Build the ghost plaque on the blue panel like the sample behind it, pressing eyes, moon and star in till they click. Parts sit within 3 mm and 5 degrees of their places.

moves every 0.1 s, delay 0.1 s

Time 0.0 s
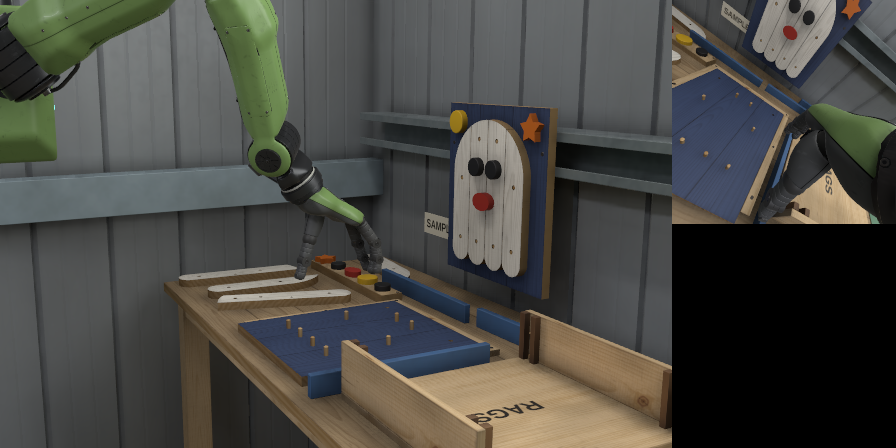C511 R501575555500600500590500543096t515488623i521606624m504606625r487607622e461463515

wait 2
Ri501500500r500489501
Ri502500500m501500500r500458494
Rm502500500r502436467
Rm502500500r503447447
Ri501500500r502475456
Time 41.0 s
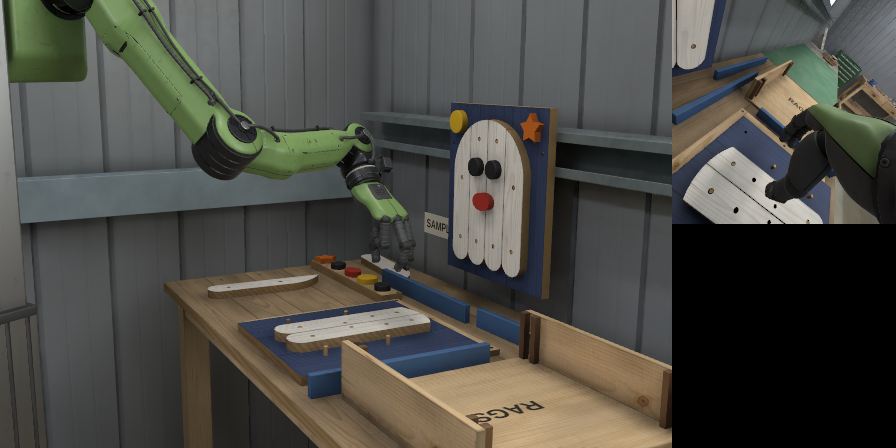C511 R527580599499600497555498416061t515509624i524585625m507585625r490540566e458528570

R526460516500492500500
R525460514500492500500
R521464513500493500500
R517469511501494500500
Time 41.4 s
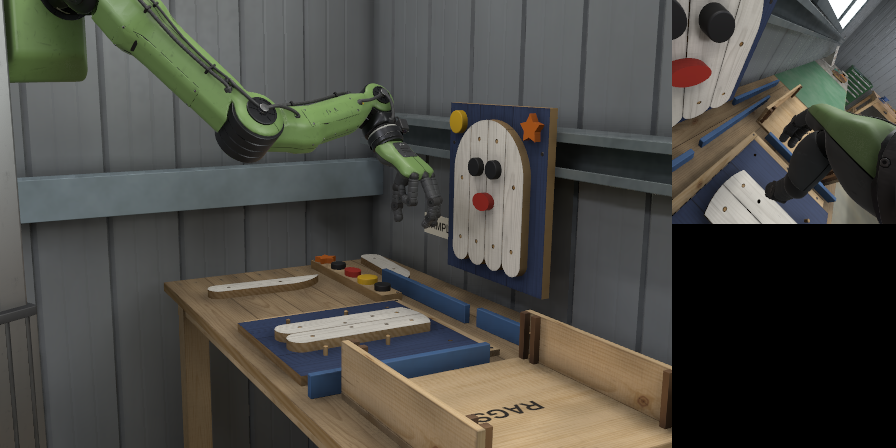C511 R538562606499600497564498423061t515509624i524585625m507585625r490540566e467522576

R513477508501495499500
R509485505
R505492503500499500500
R502497501500499500500
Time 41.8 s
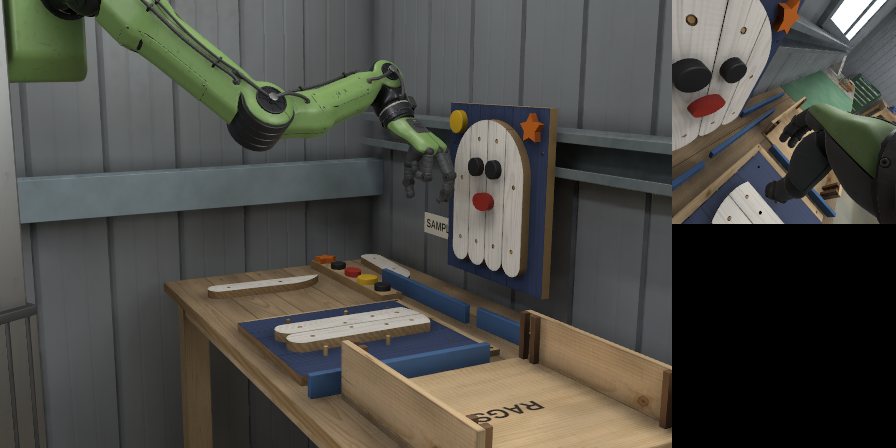C511 R543553609499600498569499427061t515509624i524585625m507585625r490540566e471517579

hold
R499500500
hold
R499503500
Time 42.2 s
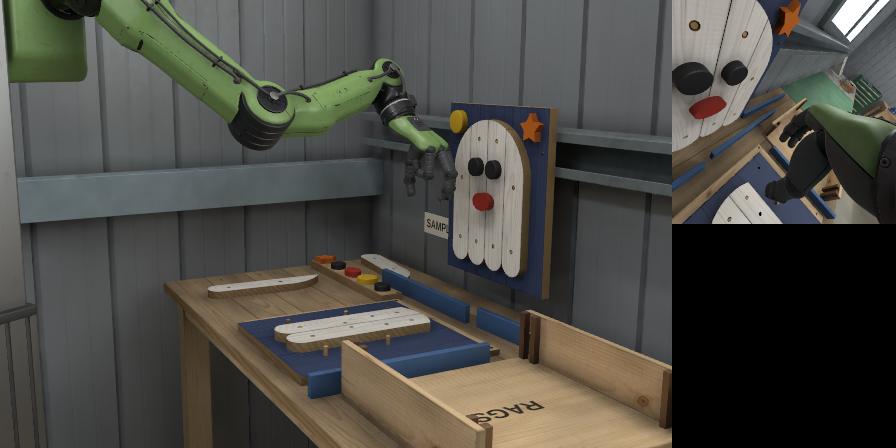C511 R543553609499600498569499428061t515509624i524585625m507585625r490540566e471517579

R500508500e500508500
R500514500e501514501
R500518500e500518501
R500522500e500520500
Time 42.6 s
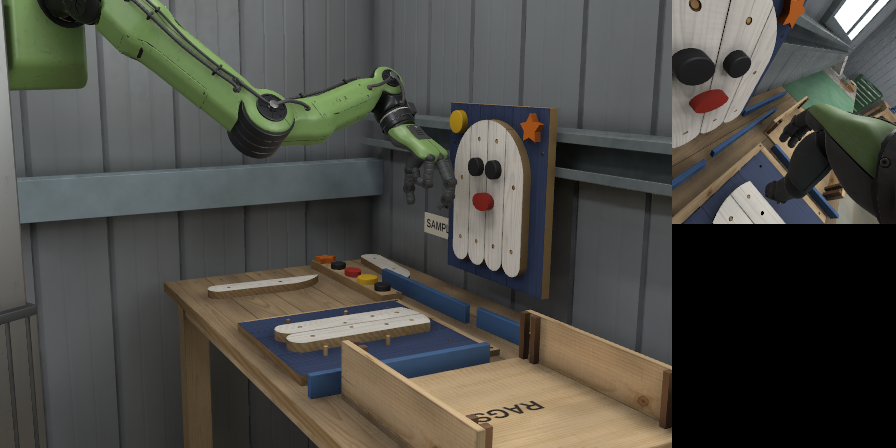C511 R543558609499600498569499428061t515509624i524585625m507585625r490540566e471520579

R500525500e499522501
R500524501e499522501
R500521501e500521501
R499521500e500521500
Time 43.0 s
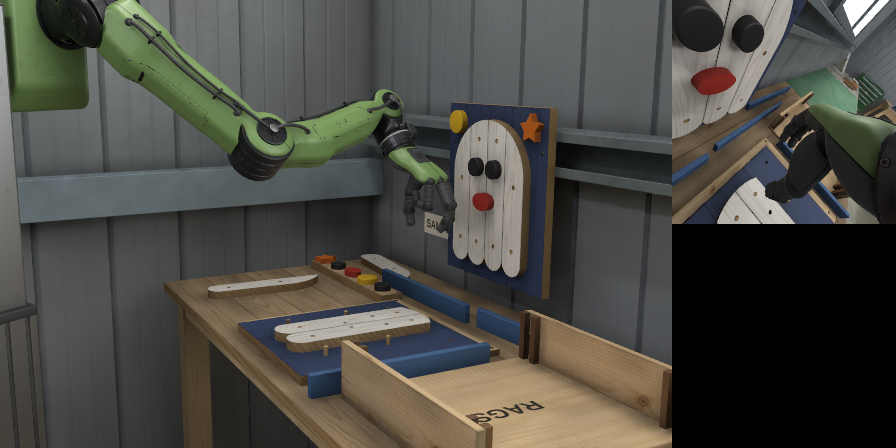C511 R543568609499600498569499428061t515509624i524585625m507585625r490540566e471530579

R499519500e500520500
R500520500e500520500
R500521500e500520501
R500520501e500520501
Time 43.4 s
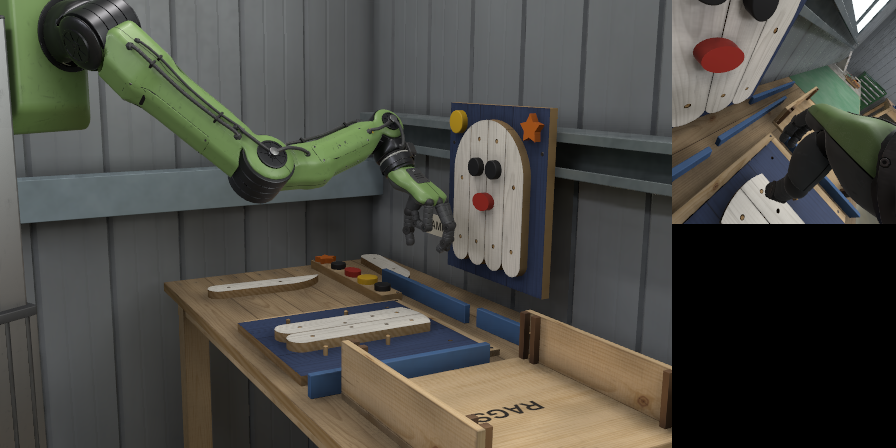C511 R543578609499600498569499428061t515509624i524585625m507585625r490540566e471539579

R500519501e500520501
R500520500e500520500
R500520500e500520500
R500521500e500521500
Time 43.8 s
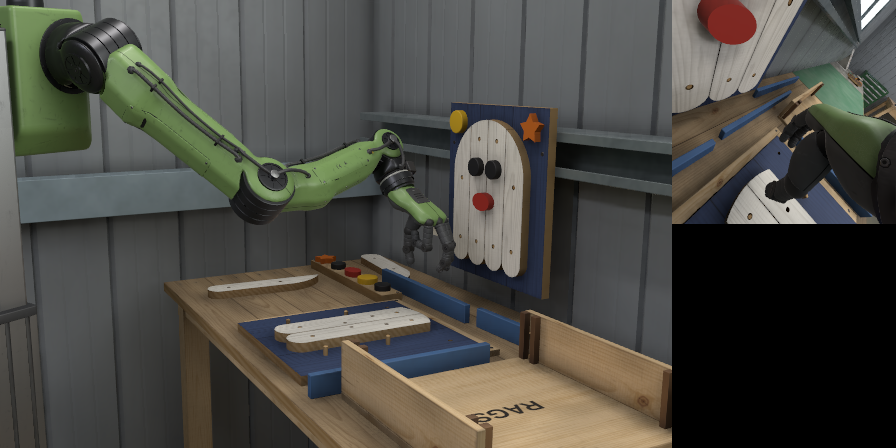C511 R543587609499600498569499428061t515509624i524585625m507585625r490540566e471548579

R500521500e500521500
R500520500e500521500
R499520501e500521500
R499521501e500521501
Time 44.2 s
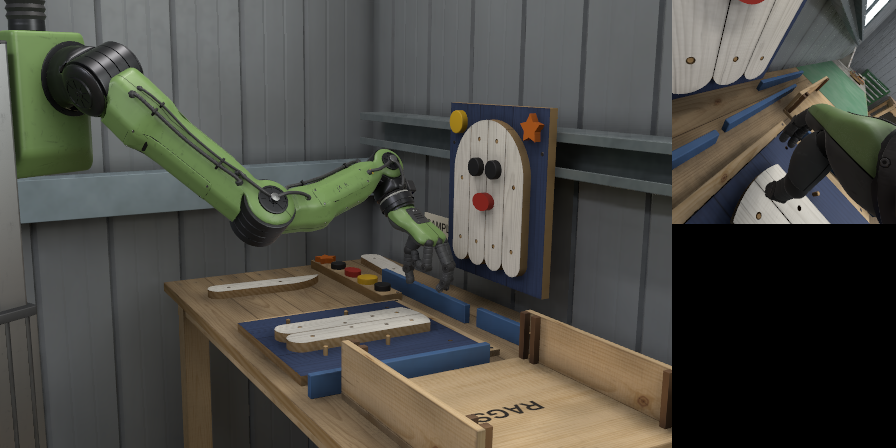C511 R543596609499600498569499428061t515509624i524585625m507585625r490540566e471558579

R500519500e501520501
R500514500e502518500
R500507500e501511500
hold
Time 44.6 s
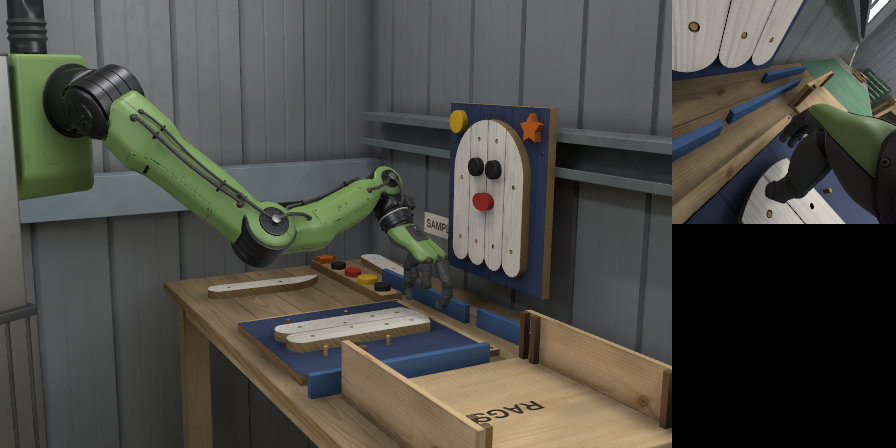C511 R543603609499600498569499428061t515509624i524585625m507585625r490540566e471567579

hold
hold
hold
hold
B500500504
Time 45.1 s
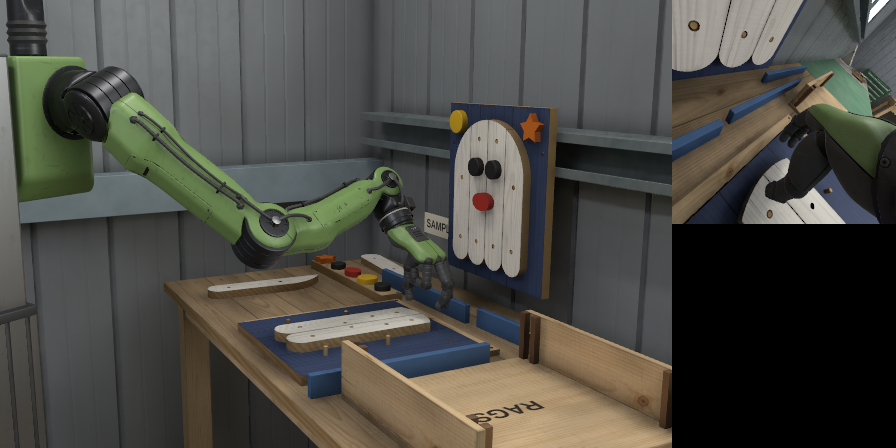C511 R543603609499600498569499428061t515509624i524585625m507585625r490540566e471567579

B500500516
B500500531
R499500502 B500500545
B500500556
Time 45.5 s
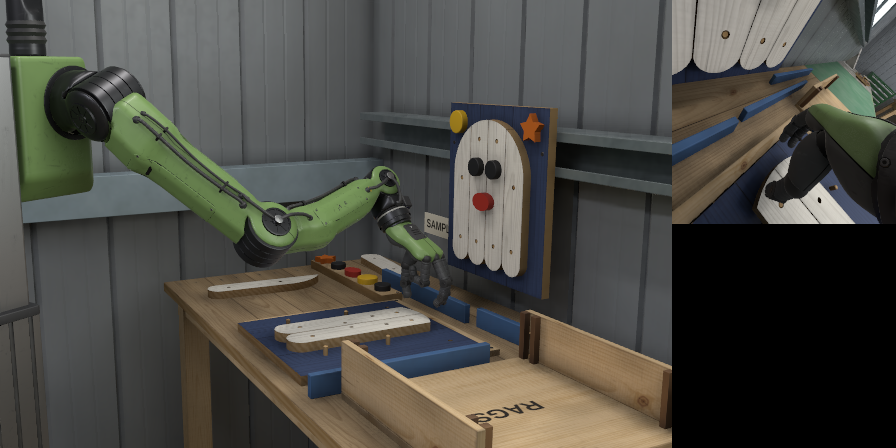C511 R543603617499600498572499431061t515509624i524585625m507585625r490540566e472567584

R499500501 B500500564
R499500501 B500500569
B500500572
B500500571
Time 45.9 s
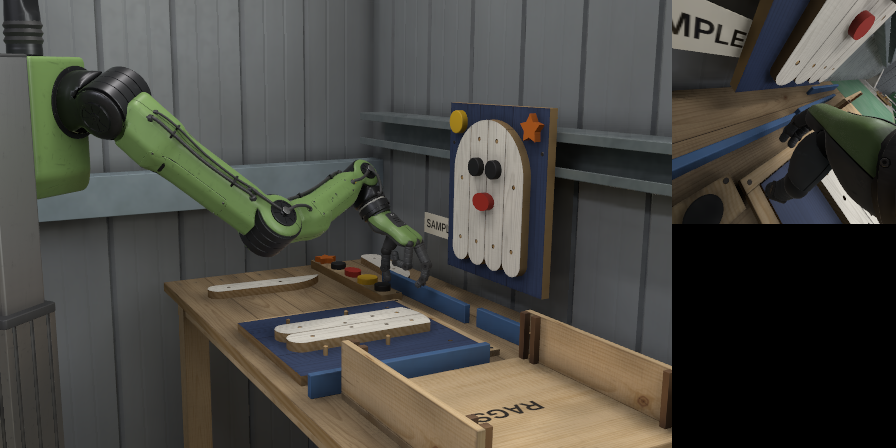C511 R535603652500600498584499446061t515509624i524585625m507585625r490540566e472567605

B500500567
B500500560
B500500552
B500500540
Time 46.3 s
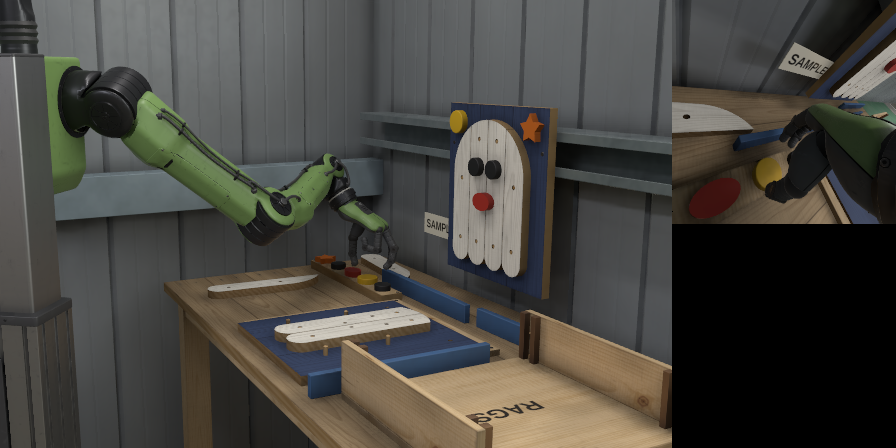C511 R519603686500600498593499464061t515509624i524585625m507585625r490540566e467567628

R501500500 B500500526
R501500499 B500500512
R501500499
hold
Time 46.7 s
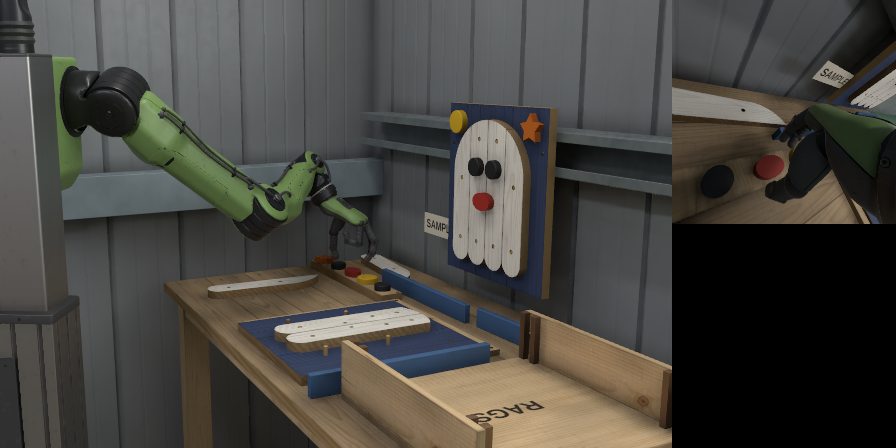C511 R511603700501600498596499473061t515509624i524585625m507585625r490540566e464567637

hold
hold
R504500505500497500500
R509501511500493501500
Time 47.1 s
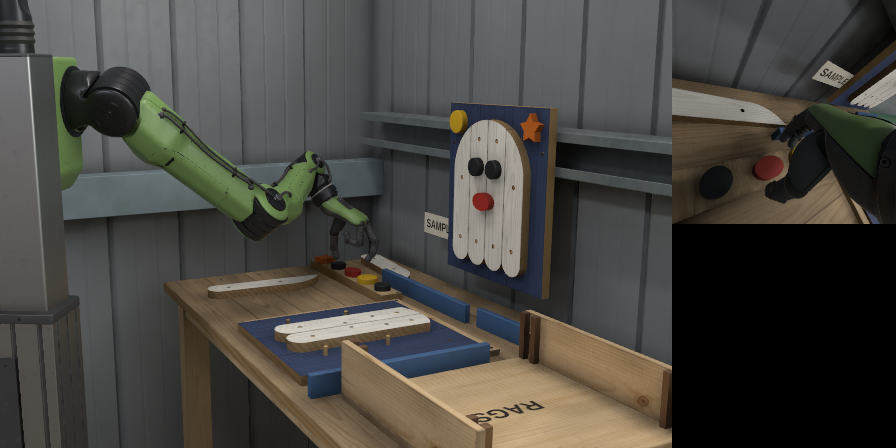C511 R511603699501600498596499473061t515509624i524585625m507585625r490540566e464567637

R515502519500489502500
R519503525500485502500
R522502528500483501500
R523502530501481501500
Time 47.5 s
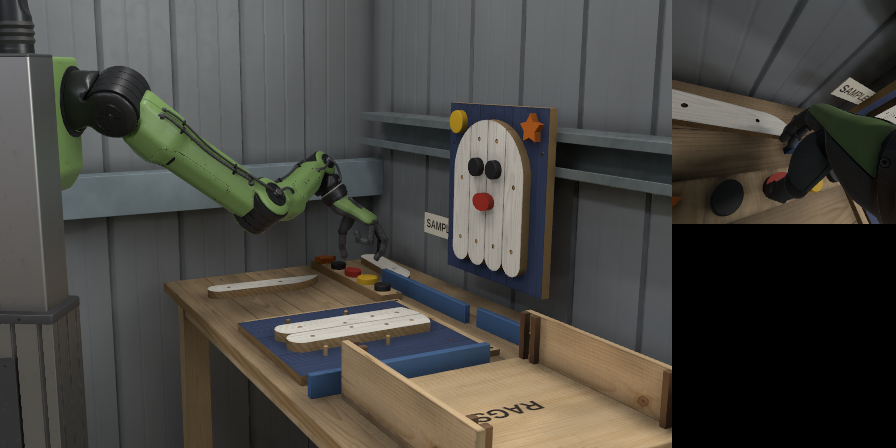C511 R518604707498600497599501488061t515509624i524585625m507585625r490540566e464564642

R523502530501481500500
R523502529502481500500
R520502526502483499500
R515501522502485498500
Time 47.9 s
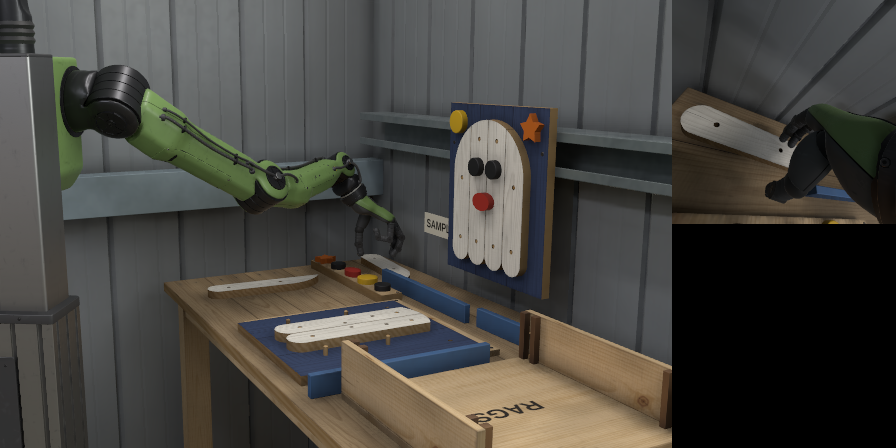C511 R528605719498600497599503516061t515509624i524585625m507585625r490540566e463555654

R510500516502489498500
R507499509502493499500
R504500504501496499500
R501500501
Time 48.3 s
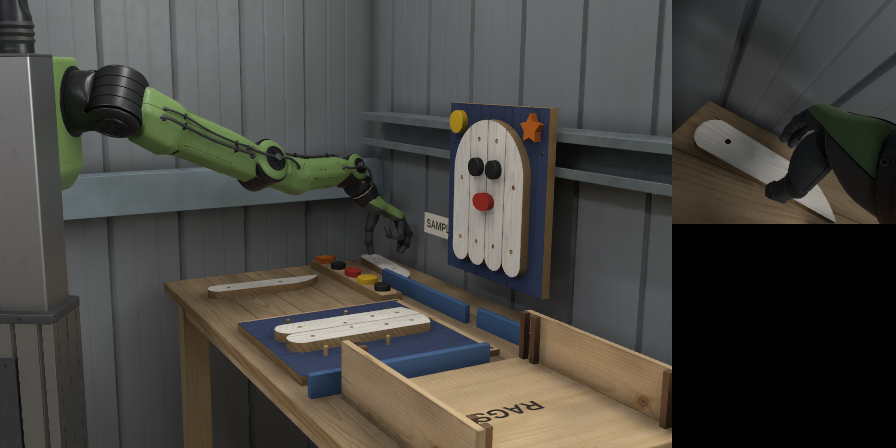C511 R533606727499600500594501533061t515509624i524585625m507585625r490540566e463546662

hold
hold
hold
R500500500
R500505500e500505500
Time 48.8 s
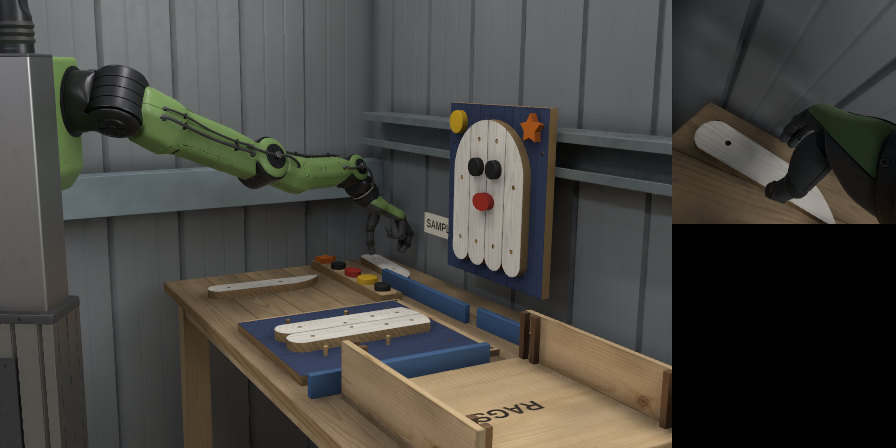C511 R533606727500600500594500534061t515509624i524585625m507585625r490540566e463546662

R500513500e500514500
R500520500e500520500
R500521500e500521500
R500516500e500518500
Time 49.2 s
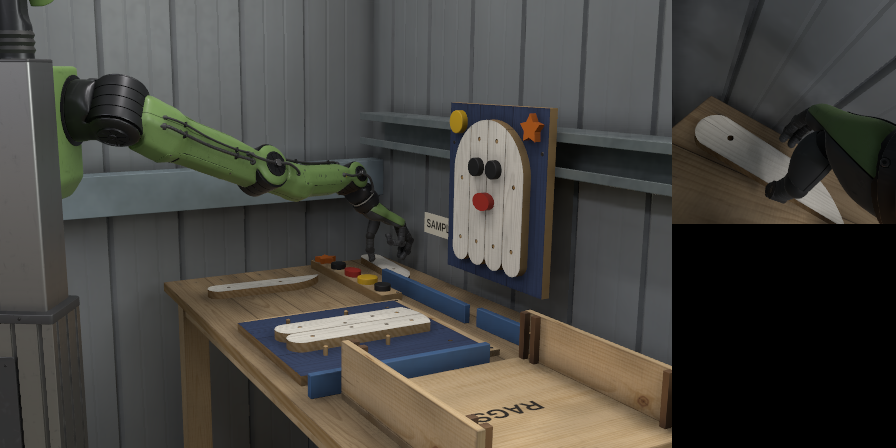C511 R533611727500600500594500534061t515509624i524585625m507585625r490540566e463551662

R499508500e500511501
hold
hold
R500500500
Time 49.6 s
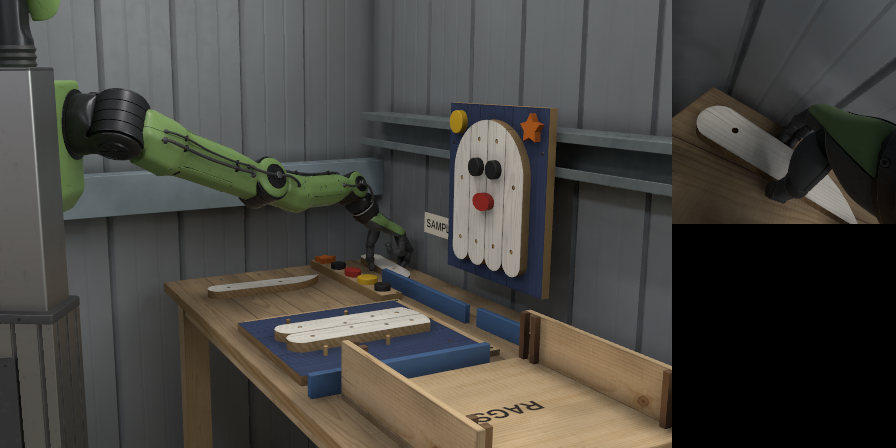C511 R533616727500600500594500534061t515509624i524585625m507585625r490540566e463556662

hold
Rt500501500i500498500m500498500
Rt500505500i500495500m500495500
Ri500495500m500495500
Rt500505500i500495500m500495500
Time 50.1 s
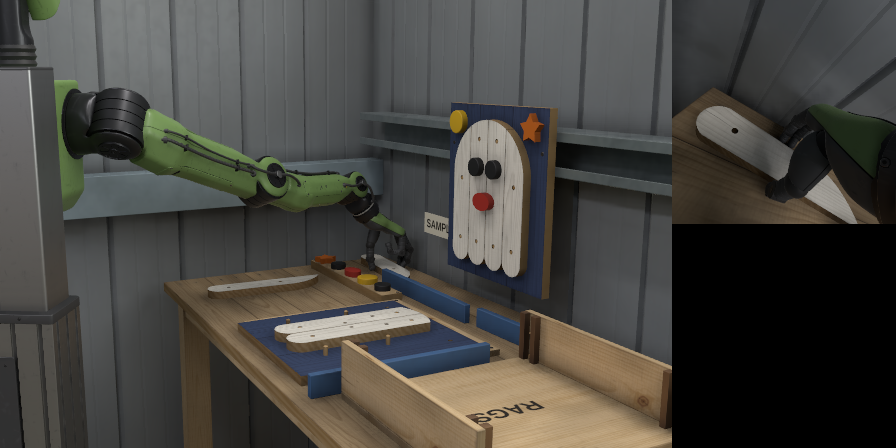C511 R533616727500600500594500534059t515510624i524583625m506583626r490540566e463556662

Rt500504500i500495500m500495500
Rt500499500i500495500m500495500
Rt500501500i500499500m500499500
Rt500507499i500499500m500498499r500500499
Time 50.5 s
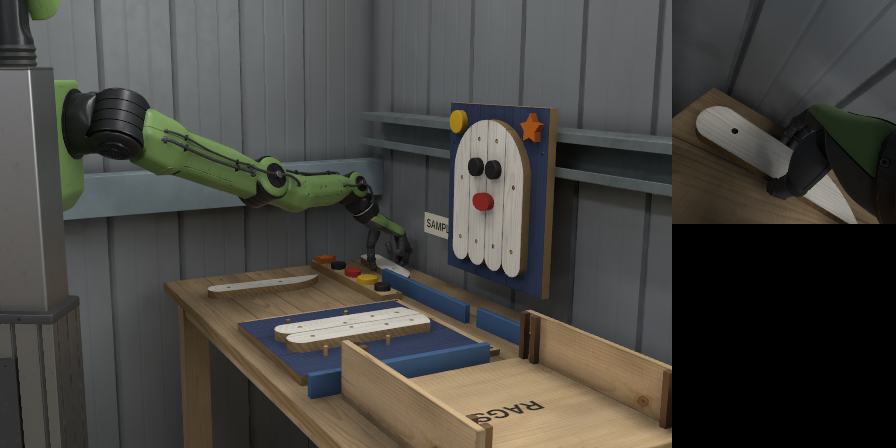C511 R533616727500600500594500534050t515513625i524578625m506578626r490540566e463556662

Rt501511499i499499500m500498499r500500497
Ri499498500
Rt500510499i499495499m500495499r500500497
Rt500509499r500500497
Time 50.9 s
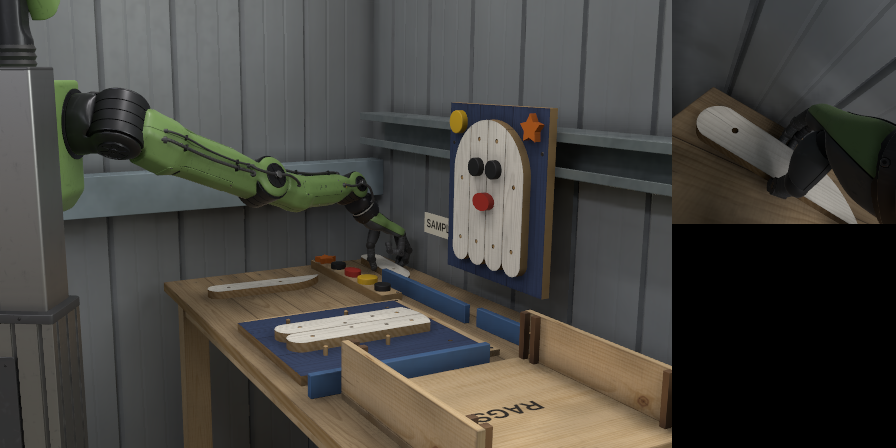C511 R533616727500600500594500534049t515514624i523579626m507578625r490540563e463556662

hold
Ri500495500r500500497
R500496500
R500489500r500501497e500491500
R500480500e500482500
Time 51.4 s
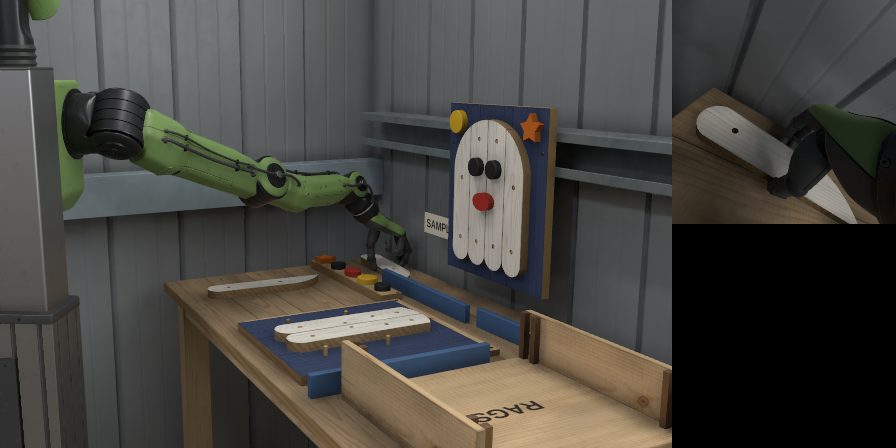C511 R533615727500600500594500534049t515514624i524578625m507578625r490540559e463556662

R499475499e500478499
R499476499r500501499e500479499
R500480500e500478500
R500488500e500483501
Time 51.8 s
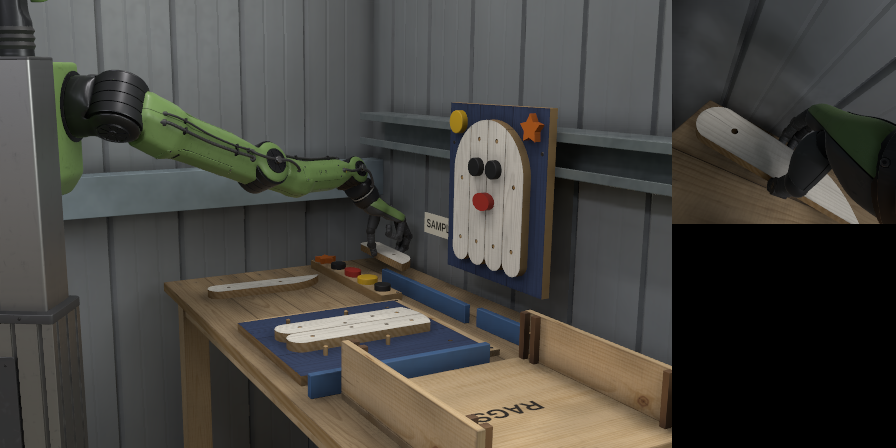C511 R533606727500600500594500534049t515514624i524578626m507578625r490541557e463547662

Rr500501499
hold
hold
hold
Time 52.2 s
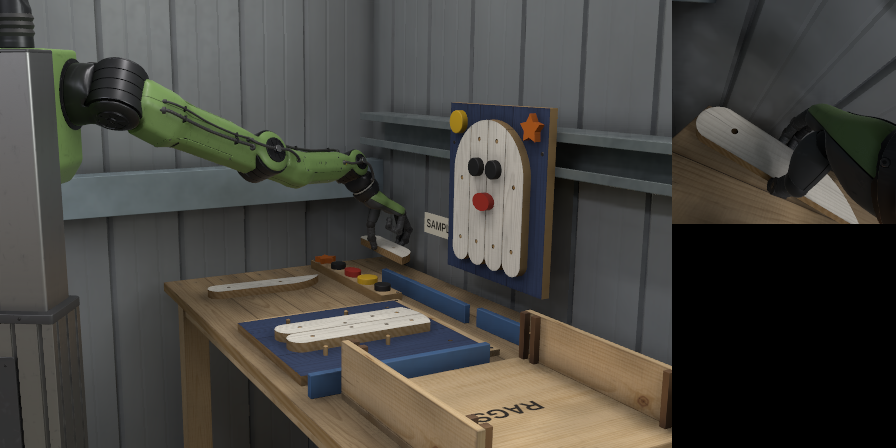C511 R533603727500600500594500534049t515514624i524578626m507578625r490543556e463543662

hold
R499498500500500498500
R497498499501499496500
R494499498501498494500
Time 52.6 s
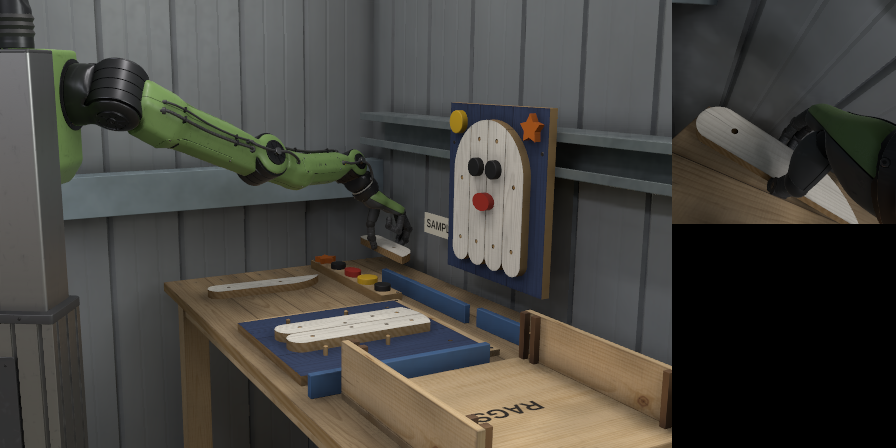C511 R533603727502600500594498535049t515514624i524578626m507578625r490543556e463544661

R489499497502497493500
R483498495503495491500
R479497492505493489500
R476496489506490489500
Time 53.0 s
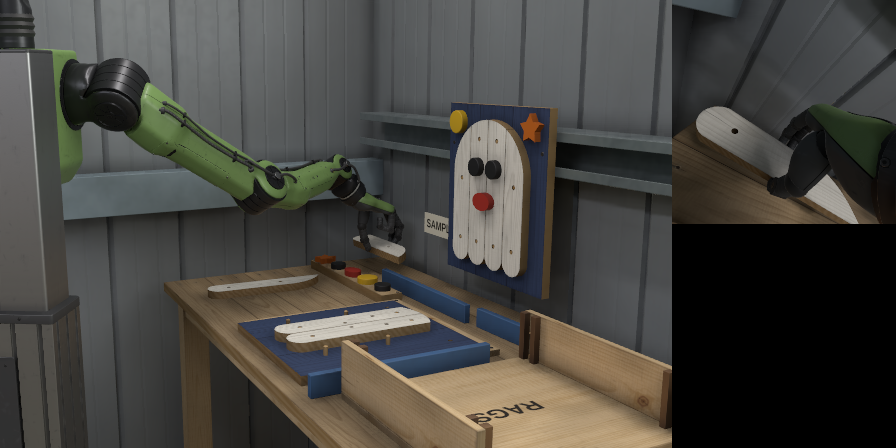C511 R528602725515599504590485540049t515514624i524578626m507578625r490543556e463557650

R474496487506488489500
R474496486507486490500
R474497486506484491500
R475499486505483492500
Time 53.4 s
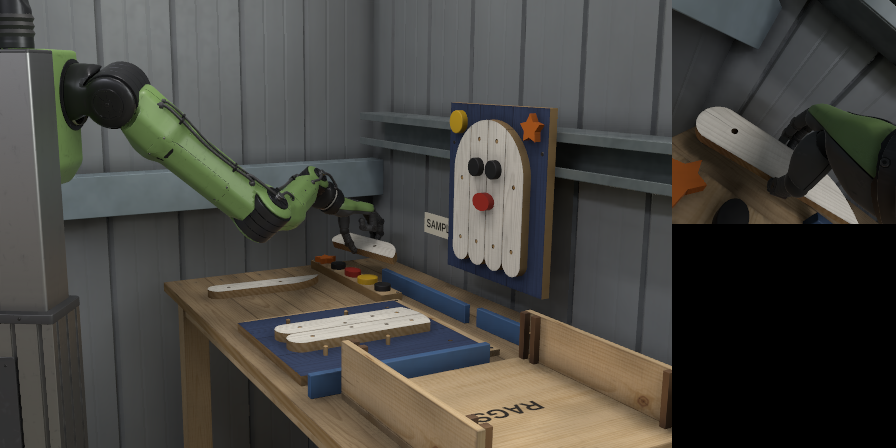C511 R518600719529594518577466554049t515514624i524578626m507578625r490543556e466566628

R476500486504483493500
R477500487502483494500
R477500487501482495500
R478501487500482496500
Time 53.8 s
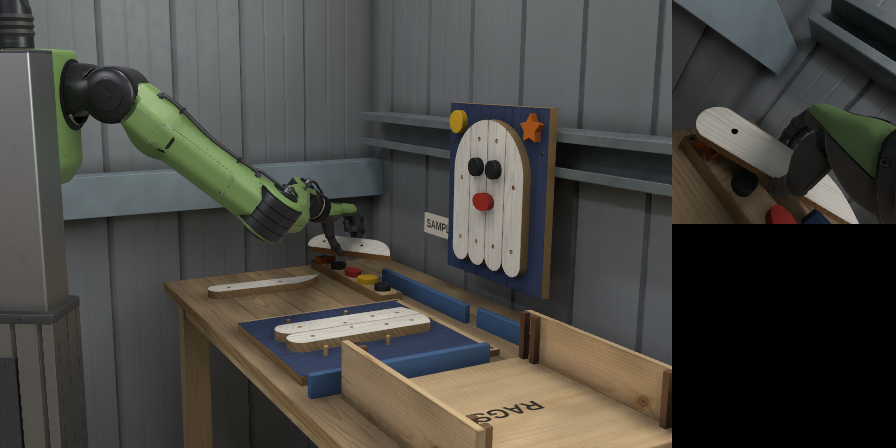C511 R508599714532590530557457570049t515514624i524578626m507578625r490543556e472562609

R480501487499482496500
R481500487498482497500
R482500488497482497500
R483500489496482498500
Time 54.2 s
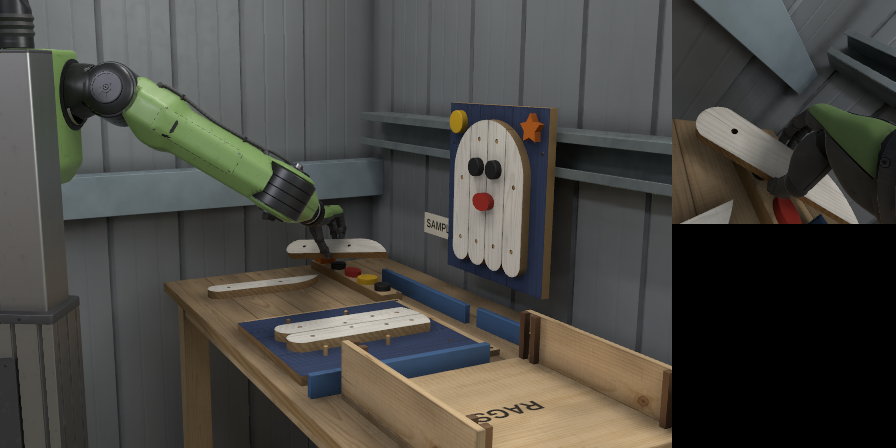C511 R499600709528589537533455583049t515514624i524578626m507578625r490543556e479552599

R483499489495482498500
R484499490495482498500
R485500492494482499500
R485500492494482499500
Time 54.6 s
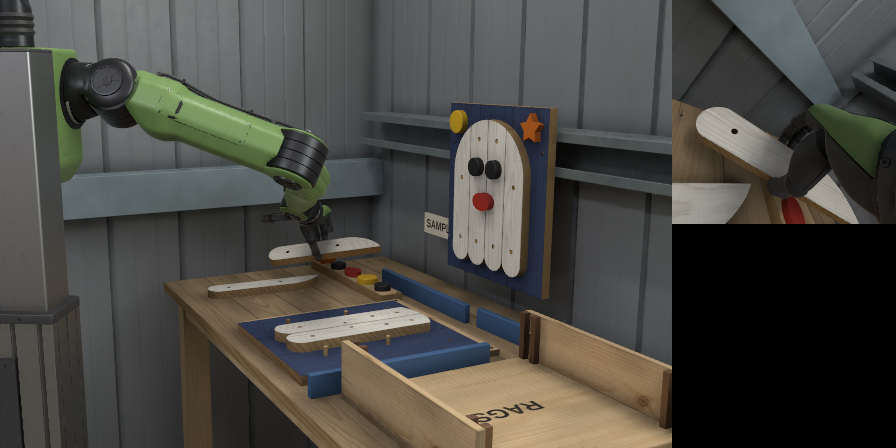C511 R492600704521591537507461592049t515514624i524578626m507578625r490543556e485537597

R484500493493483499500
R485499493493483499500
R485500493493483499500
R486500493493483499500
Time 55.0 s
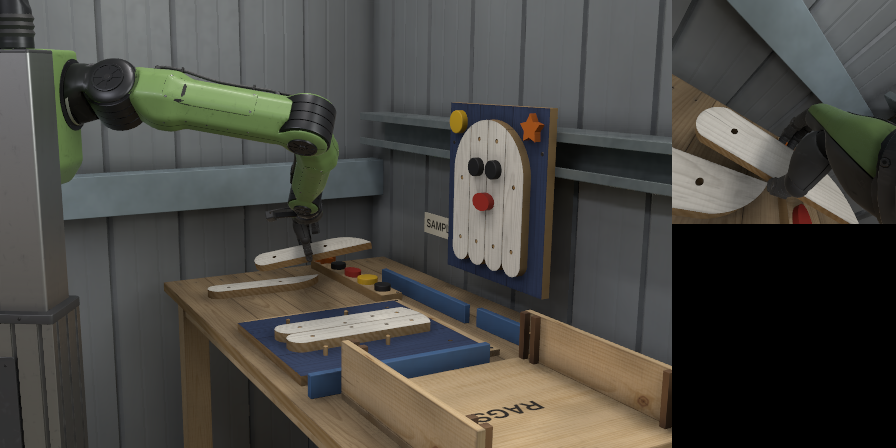C511 R484600701513594532481471594049t515514624i524578626m507578625r490543556e489522602

R486501493493483499500
R485501493493482499500
R485501492492482500500
R485500491492483500500
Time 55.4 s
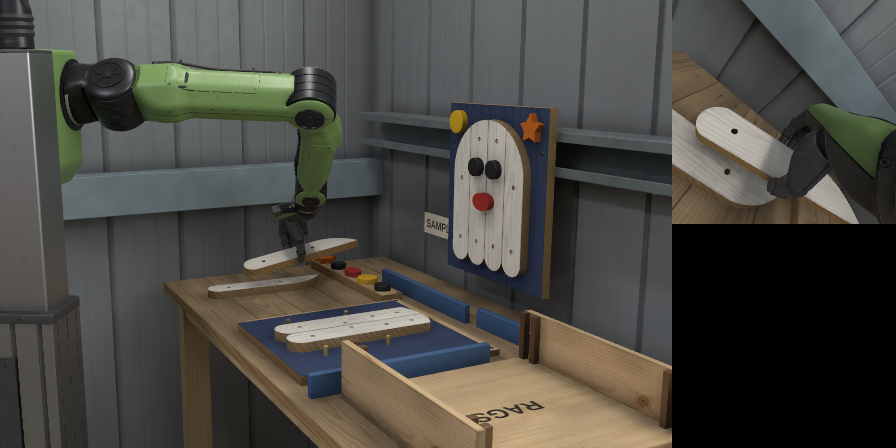C511 R478601697507597525456481588049t515514624i524578626m507578625r490543556e490512610

R485500491493483499500
R486500491493483499500
R486501490492483500500
R485501490492483500500
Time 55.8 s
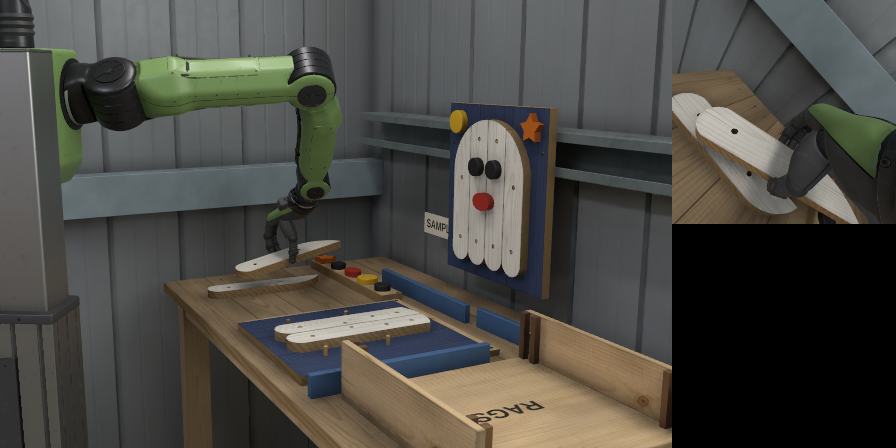C511 R471601693502599515435491575049t515514624i524578626m507578625r490543556e489503620

R486500491492483500500t502509499m499495499
R487500492493485500500
R489500492494487501500
R491500493495490501500
